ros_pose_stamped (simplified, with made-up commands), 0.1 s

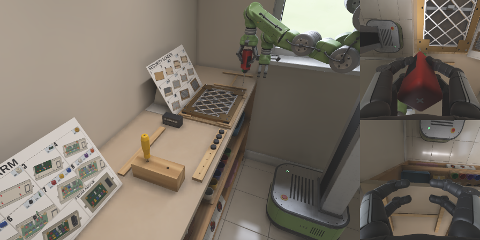R 458 -196 70, 0 0 -100, -10 100 0, 36, tips 18 -26 131, 18 26 131, -18 26 131, -18 -26 131. L 535 -3 224, 0 0 -100, 100 0 0, 20, tips 19 18 145, 18 -18 144, -18 -17 145, -18 18 144. Base. Camera 320 1267 676, 37 -74 -56, -90 -44 -3
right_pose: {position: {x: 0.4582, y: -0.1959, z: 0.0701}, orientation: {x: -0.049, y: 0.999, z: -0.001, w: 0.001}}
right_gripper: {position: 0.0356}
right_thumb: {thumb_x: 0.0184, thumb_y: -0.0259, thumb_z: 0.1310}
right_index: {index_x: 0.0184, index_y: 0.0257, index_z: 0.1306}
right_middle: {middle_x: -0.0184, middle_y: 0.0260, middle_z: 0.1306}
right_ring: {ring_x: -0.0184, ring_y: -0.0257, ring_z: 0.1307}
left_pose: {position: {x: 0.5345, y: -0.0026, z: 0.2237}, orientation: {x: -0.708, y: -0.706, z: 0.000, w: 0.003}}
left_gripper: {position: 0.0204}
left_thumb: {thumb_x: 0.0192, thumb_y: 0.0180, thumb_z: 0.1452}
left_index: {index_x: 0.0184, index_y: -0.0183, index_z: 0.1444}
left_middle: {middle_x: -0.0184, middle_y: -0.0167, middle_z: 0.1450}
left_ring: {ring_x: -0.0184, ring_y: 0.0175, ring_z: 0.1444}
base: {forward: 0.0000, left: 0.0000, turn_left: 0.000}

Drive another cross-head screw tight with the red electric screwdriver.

right_pose: {position: {x: 0.4593, y: -0.1961, z: 0.0695}, orientation: {x: -0.049, y: 0.999, z: 0.000, w: 0.000}}
right_gripper: {position: 0.0358}
right_thumb: {thumb_x: 0.0184, thumb_y: -0.0262, thumb_z: 0.1318}
right_index: {index_x: 0.0184, index_y: 0.0258, index_z: 0.1305}
right_middle: {middle_x: -0.0184, middle_y: 0.0265, middle_z: 0.1305}
right_ring: {ring_x: -0.0184, ring_y: -0.0258, ring_z: 0.1306}
left_pose: {position: {x: 0.5363, y: -0.0025, z: 0.2157}, orientation: {x: -0.707, y: -0.707, z: 0.000, w: 0.003}}
left_gripper: {position: 0.0051}
left_thumb: {thumb_x: 0.0171, thumb_y: -0.0041, thumb_z: 0.1351}
left_index: {index_x: 0.0234, index_y: 0.0137, index_z: 0.1274}
left_middle: {middle_x: -0.0134, middle_y: 0.0153, middle_z: 0.1270}
left_ring: {ring_x: -0.0134, ring_y: -0.0145, ring_z: 0.1265}
base: {forward: -0.0001, left: -0.0001, turn_left: 0.000}
